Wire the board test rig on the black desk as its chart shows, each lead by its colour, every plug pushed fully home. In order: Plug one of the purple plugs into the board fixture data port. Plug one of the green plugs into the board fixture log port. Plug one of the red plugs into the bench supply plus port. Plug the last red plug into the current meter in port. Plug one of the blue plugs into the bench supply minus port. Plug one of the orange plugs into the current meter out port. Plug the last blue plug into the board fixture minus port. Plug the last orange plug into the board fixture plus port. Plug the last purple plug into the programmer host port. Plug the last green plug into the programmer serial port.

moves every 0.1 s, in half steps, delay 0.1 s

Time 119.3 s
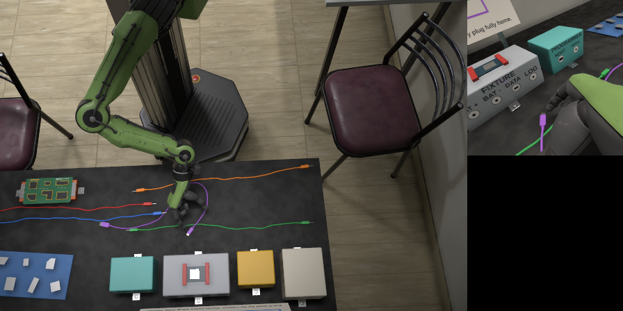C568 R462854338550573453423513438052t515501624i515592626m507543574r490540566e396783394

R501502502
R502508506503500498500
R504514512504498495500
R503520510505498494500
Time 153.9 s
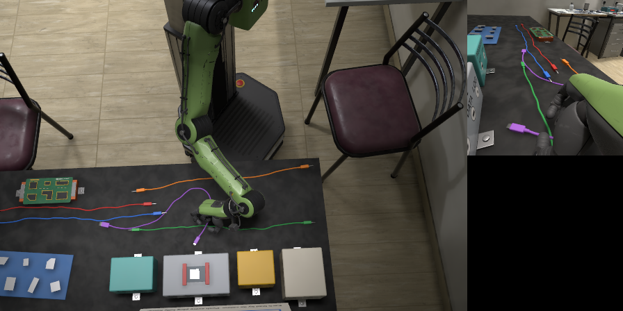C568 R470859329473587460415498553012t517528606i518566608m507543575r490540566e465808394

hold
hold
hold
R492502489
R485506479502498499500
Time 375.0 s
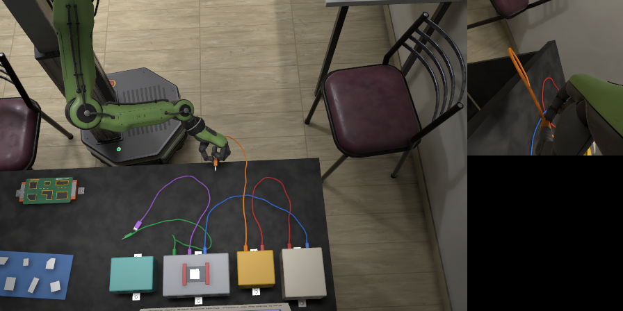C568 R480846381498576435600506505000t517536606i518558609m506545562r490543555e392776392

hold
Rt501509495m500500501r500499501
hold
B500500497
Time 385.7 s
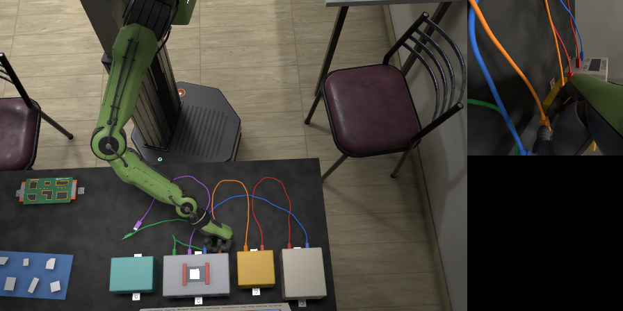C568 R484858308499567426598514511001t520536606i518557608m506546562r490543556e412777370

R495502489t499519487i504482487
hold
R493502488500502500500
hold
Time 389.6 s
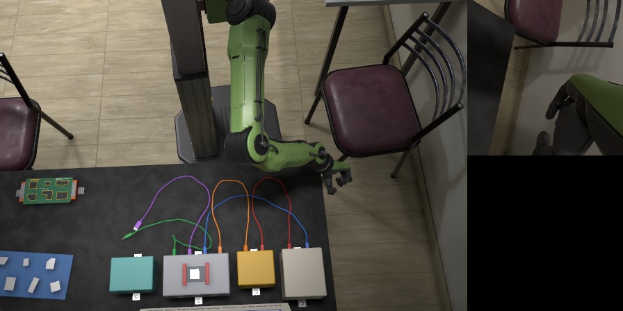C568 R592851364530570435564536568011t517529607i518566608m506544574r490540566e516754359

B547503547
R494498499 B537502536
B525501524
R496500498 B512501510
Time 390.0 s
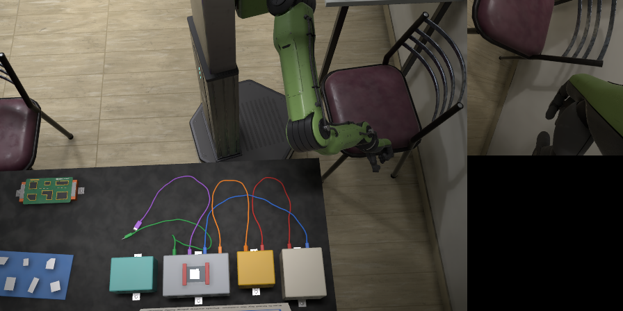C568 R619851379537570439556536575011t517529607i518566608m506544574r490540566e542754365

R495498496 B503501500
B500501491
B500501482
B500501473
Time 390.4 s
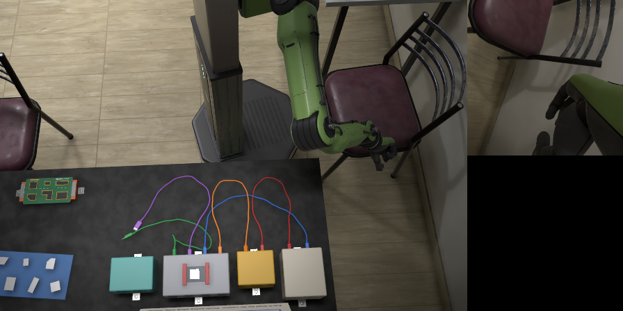C568 R619851378537570439556536575011t517529607i518566608m506544574r490540566e546754366

R502502499 B500501465
R497500500500500500500 B500501457
R497500500 B500501449
B500501442
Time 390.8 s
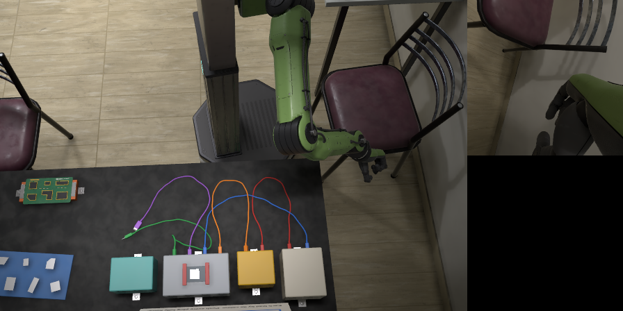C568 R605851365528570434565536567011t517529607i518566608m506544574r490540566e530754362

R500500500 B500501436
B500501431
B500501426
R497500500 B500501422
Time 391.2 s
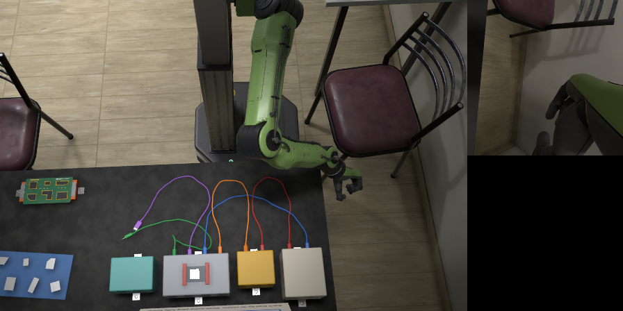C568 R580851348515570430577536553011t517529607i518566608m506544574r490540566e505754360

B500501418
B501501416
B501501414
B501501413
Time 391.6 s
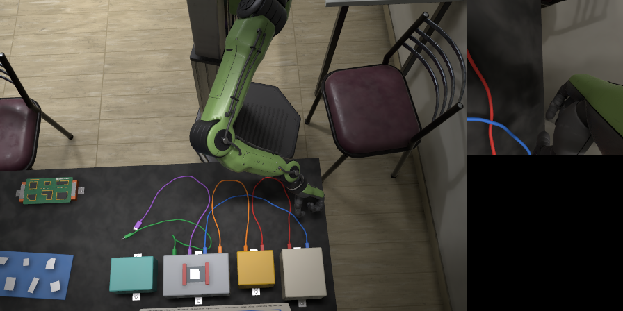C568 R545851334498570429587536533011t517529607i518566608m506544574r490540566e476754364

B500501413
B500501415
B501501417
B501501421
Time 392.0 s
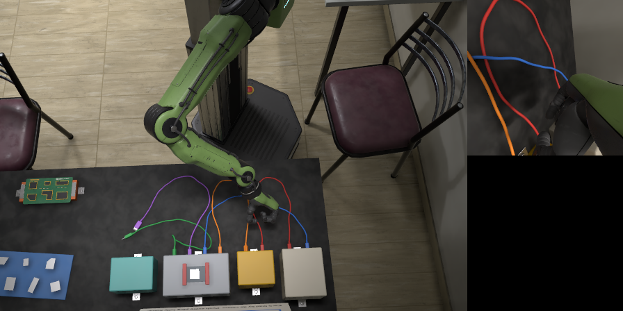C568 R511851330482570431592536513011t517529607i518566608m506544574r490540566e453754373

B501501424
B501501428
B501501434
B501501440
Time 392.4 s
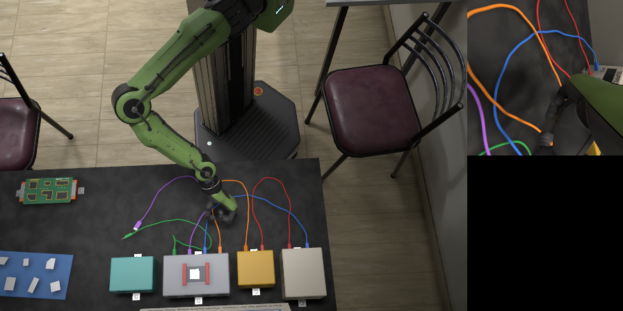C568 R474851333466570437593536490011t517529607i518566608m506544574r490540566e426754391

R503498500 B501501447
B501501454
B501501463
B501501471
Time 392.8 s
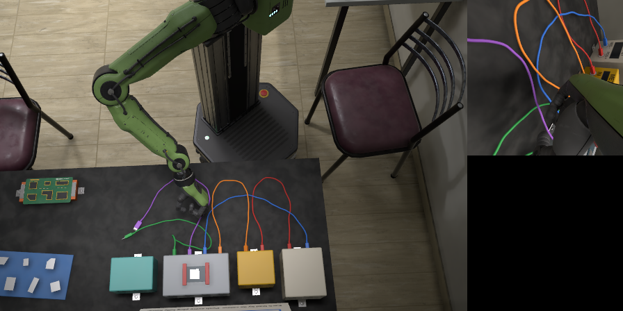C568 R456851339459570442591536479011t517529607i518566608m506544574r490540566e416754401

B500501479
B500501487
R503498500
hold
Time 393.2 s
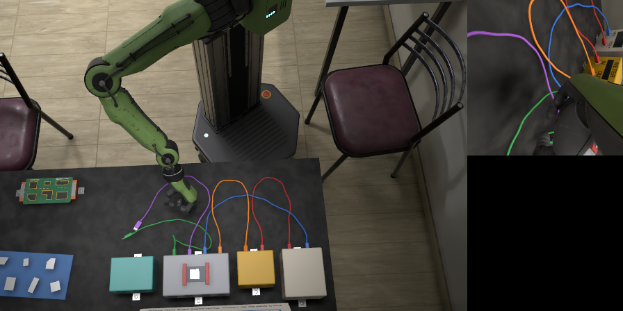C568 R448851342456570444590536474011t517529607i518566608m506544574r490540566e411754407

R502500499
hold
hold
hold
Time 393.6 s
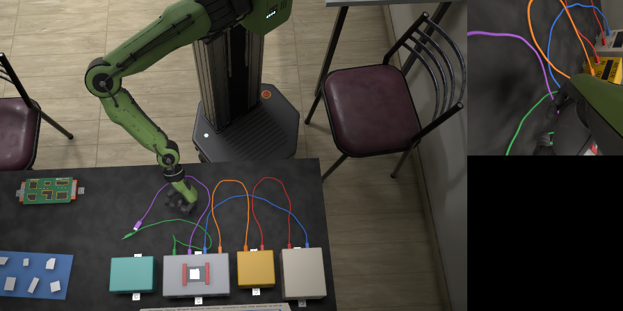C568 R449851341456570444590536474011t517529607i518566608m506544574r490540566e411754407

R493502500502506499500t500497500i500502500 B500500500
R484502499500514497500
R480502497501524494500
R482502499500534490500
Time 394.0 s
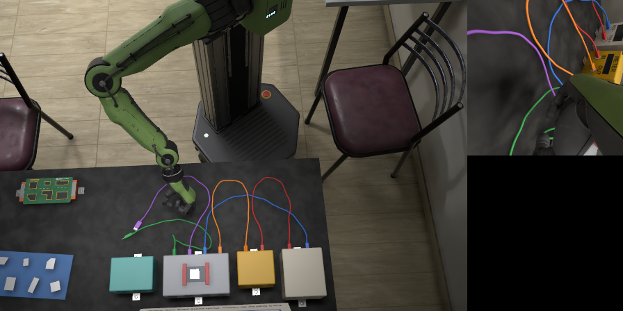C568 R446852341453571447588535468014t517526607i518568608m506544574r490540566e411754407

R484500499499538488500
R487500499497538490500
R487500499497536490500
R486500498498536487500
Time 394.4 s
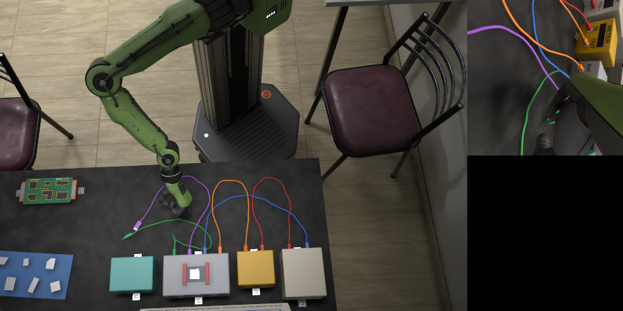C568 R442852342446575462578527443015t517526607i518568608m506544574r490540566e411757408

R486500498498536487500
R487500499495536486500
R487500499495536486500
R487498499495536486500
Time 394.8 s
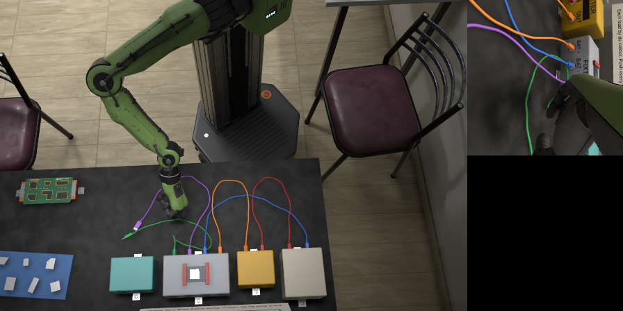C568 R440852342445579472565519426015t517526607i518568608m506544574r490540566e411758409

R486498498493536488500
R487500499493536488500
R487500499492536486500
R487498499492534486500
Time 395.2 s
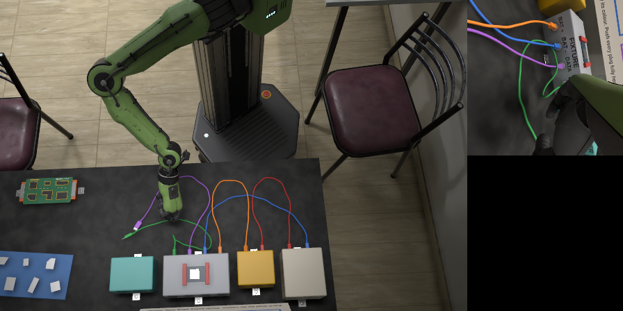C568 R437852342448583483545510411015t517526607i518568608m506544574r490540566e411759410

R487498499491534484500
R487500499491534484500
R489500498489534485500
R490500500489534485500
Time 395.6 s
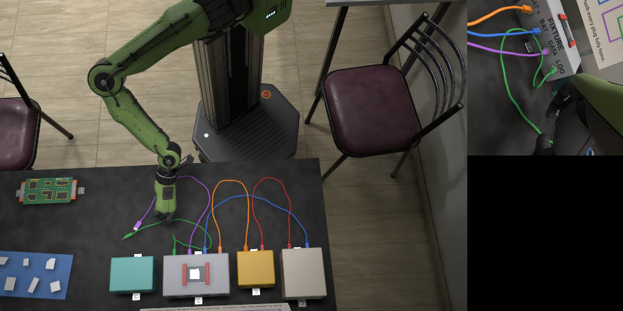C568 R434853342454588490521500402015t517526607i518568608m506544574r490540566e411760411

R488498501489534485500
R488498501488534487500
R489500498488534487500
R490500500488534487500
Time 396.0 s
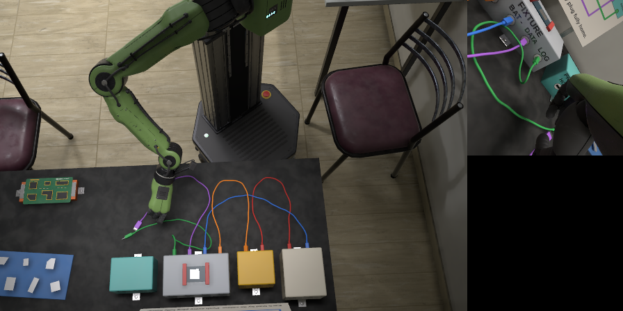C568 R432853343462592494496492400015t517526607i518568608m506544574r490540566e411762412

R488498501488534487500
R488500501488534487500
R490500500486534488500
R490500500485534486500
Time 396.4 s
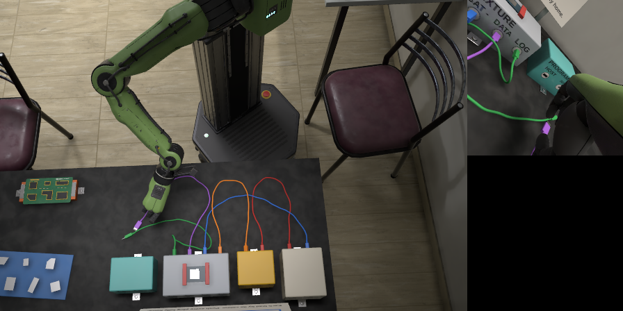C568 R430853343469595494471484406015t517526607i518568608m506544574r490540566e412765413

R488500501485534486500
R487500499486534488500
R490498500485532489500
R491500501483532487500
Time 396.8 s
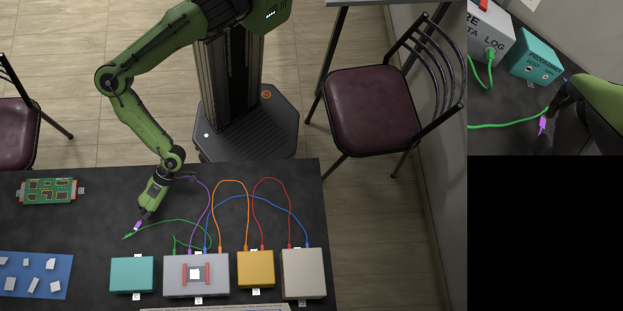C568 R428853343477597490447479418015t517526607i518568608m506544574r490540566e413769415

R490500500483534487500
R490500500485534489500
R490500500485534489500
R490500500483532490500
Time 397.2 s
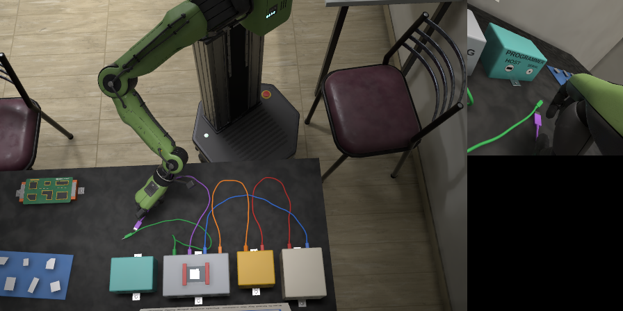C568 R427853343482597484427476436015t517526607i518568608m506544574r490540566e414773416

R493500500483532490500
R493502500483534490500
R491502501483534490500
R491502501483534490500
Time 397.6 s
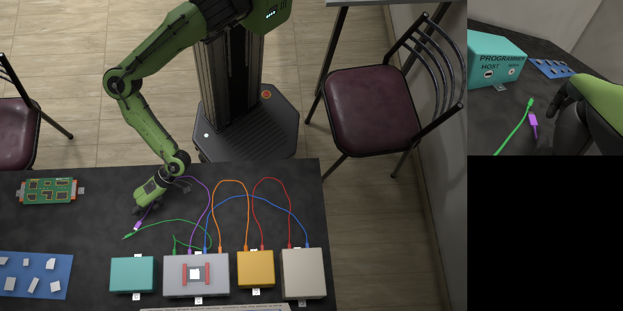C568 R425854342485596475411476462015t517526607i518568608m506544574r490540566e417778417

R492502499481532491500
R492502499481534491500
R491502501482534493500
R493502500482534493500
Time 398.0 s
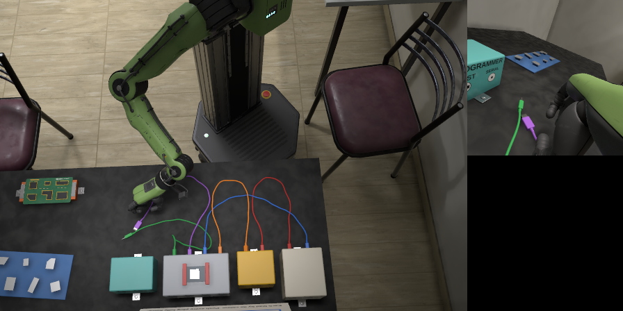C568 R423854342484593467404478484015t517526607i518568608m506544574r490540566e420781417

R493504500482532493500
R493504500482532493500
R493506500482534493500
R493506500481534494500
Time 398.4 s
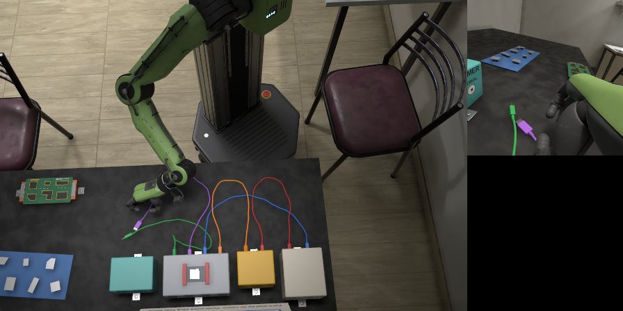C568 R421855342479589459402483514015t517526607i518568608m506544574r490540566e425787417

R494506499481534494500
R496508501482534496500
R496508501482534496500
R497510500484532495500
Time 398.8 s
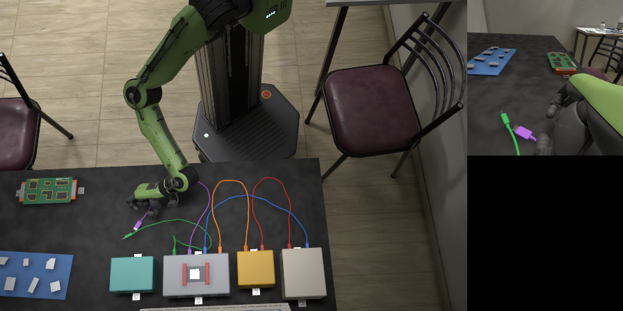C568 R420857341472584454407489536015t517526607i518568608m506544574r490540566e428790415

R497512500488524497500
R497514500492516496500
R498510501
R500504500
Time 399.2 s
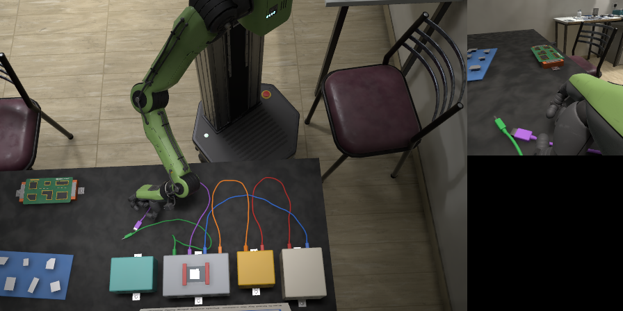C568 R419859341467581452414496551015t517526607i518568608m506544574r490540566e433793414

hold
hold
R506498498t499496500i499504500
R512496499499498498500t498488502i498512501
R514494499t497485510i497519514
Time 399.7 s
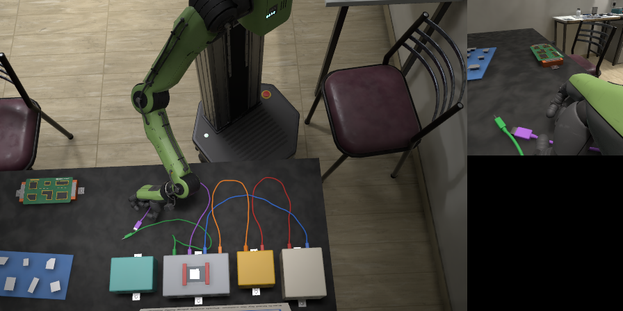C568 R420859341468581452414496551018t517524607i517570608m506544574r490540566e434793413

R514494499498496497500t499483516i499517517
R519494496495494496500t501488514
R524494495494492495500t503493507i501504504
R526492496492490493500t501498502
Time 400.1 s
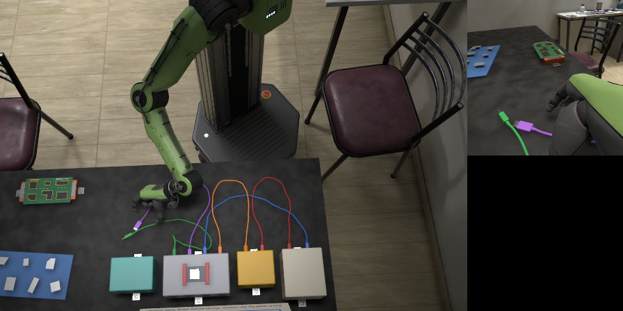C568 R423858340471581449412499548048t516504623i515590625m506544574r490540566e433793414

R528492497492488493500t500498501
R525492497492490493500
R525492497492490493500t498499500
R526492496492490493500
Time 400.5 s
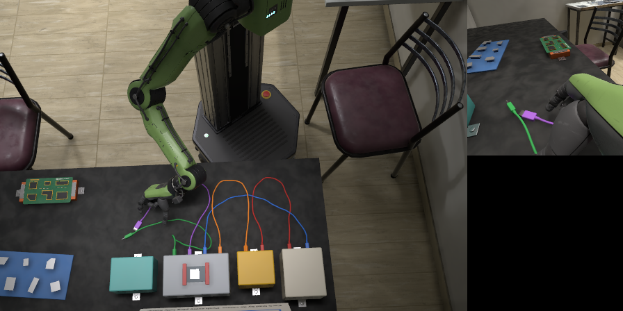C568 R429856339479579442409506541051t516502625i515592626m506544574r490540566e431792416

R525494497495492494500
R520496497496494495500
R516496498498496497500
R512496499498498497500
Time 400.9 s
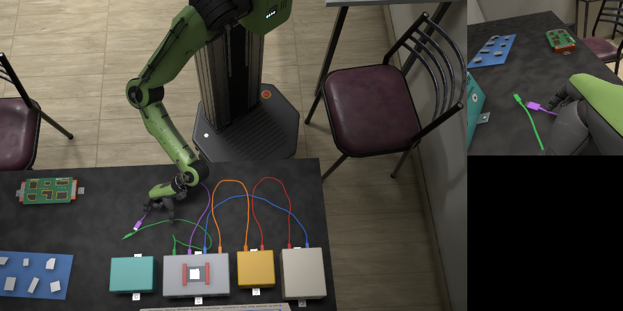C568 R434855338486578439407511536051t515502625i515592626m506544574r490540566e430792417

R509498499
R507498500
hold
hold
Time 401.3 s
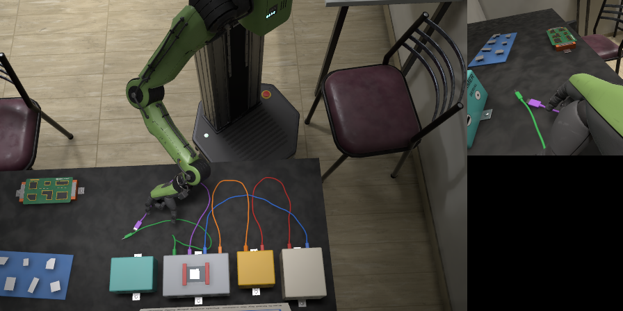C568 R436854338487577438407512535051t515502625i515592626m506544574r490540566e430792417

hold
R492502489497500500500
R485504476
R478508467494500499500
R478514467493500498500
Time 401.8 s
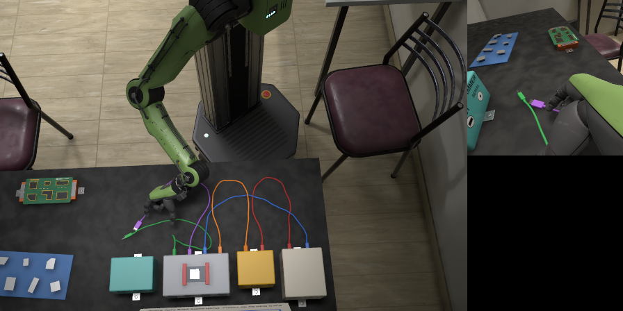C568 R434855336487577437407513535051t515502625i515592626m506544574r490540566e430792416

R483518473494500495500
R490522483496500495500
R495522494499500496500
R497518500499500496500
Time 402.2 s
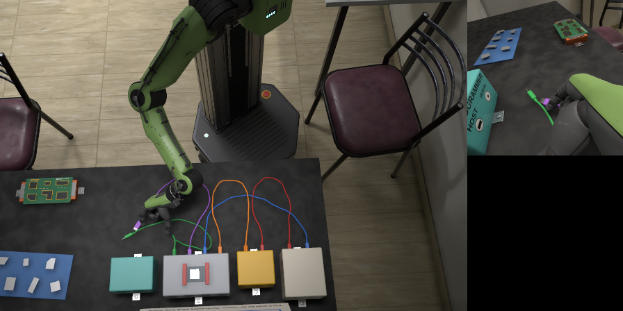C568 R431858330489575434408517535051t515502625i515592626m506544574r490540566e432792414

R492510506500498500500
R485504511502496503500
R481502511502494503500
R484500512502496503500i499501499
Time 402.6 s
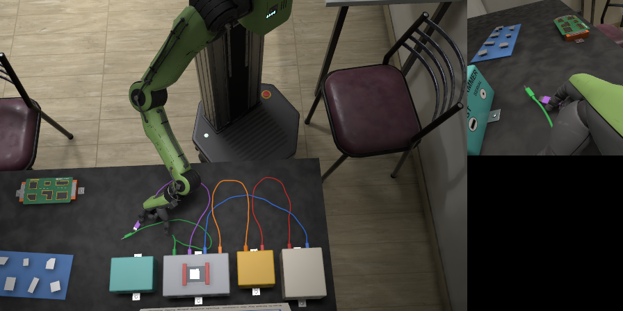C568 R429861331490575435407517533050t515502625i516591626m506544574r490540566e432792415

R495490511501498504500
R509478513502498506500
R522474523505498506500
R528478534506500505500
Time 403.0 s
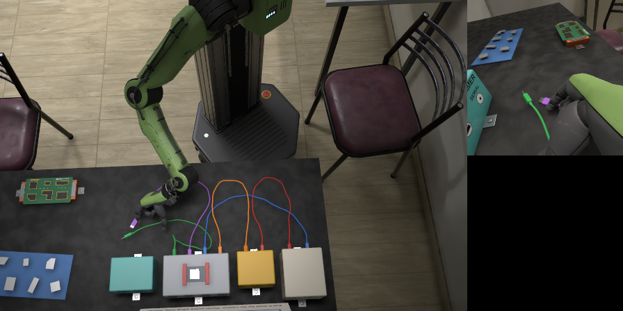C568 R428859333490576435406514531051t515502625i515592625m506544574r490540566e429791416

R525486534507500502500
R519492523
R509498513
hold
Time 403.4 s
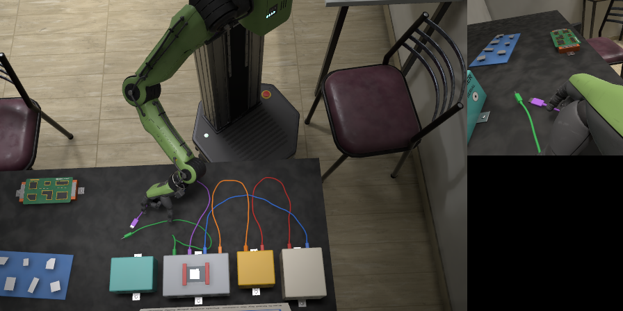C568 R433856340488578438406510531051t515502625i515592625m506544574r490540566e427790419

hold
hold
R490500497500500503500t500503498i500492491
R476498495501502504500t501508492i501486482
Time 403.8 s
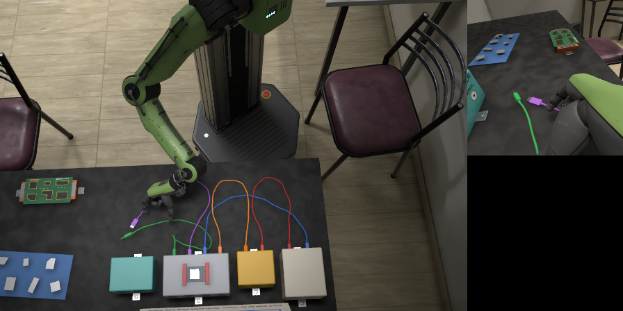C568 R433856340488578438406510531051t515502625i515592625m506544574r490540566e427790419

R468498494500504507500t501512483i501488484
R462498493500504507500t501510485i502491492
R460500492500504507500t500510490i501490499
R460500492501506509500t501510497i501495500
